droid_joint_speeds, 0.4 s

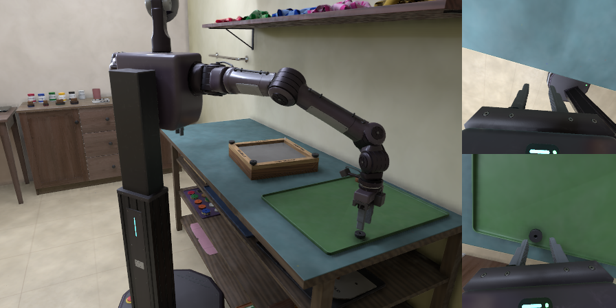R joints 78 108 -125 51 -52 31 -31, 44 -783 58, 0 0 -100, 96 -28 0, 43. L joints 99 52 -114 110 -73 -1 121, 434 232 119, 0 0 -100, -44 -90 0, 40. Torso joints 822. Base. Camera -944 -839 608, 83 45 -34, 48 -88 0

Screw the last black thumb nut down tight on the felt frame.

[0.10, 0.03, 0.01, 0.01, -0.09, -0.08, -0.07, 0.61, 0.00, 0.00, 0.00, 0.00, 0.00, 0.00, 0.00, 0.63, -0.001, 0.000, 0.000, 0.000]
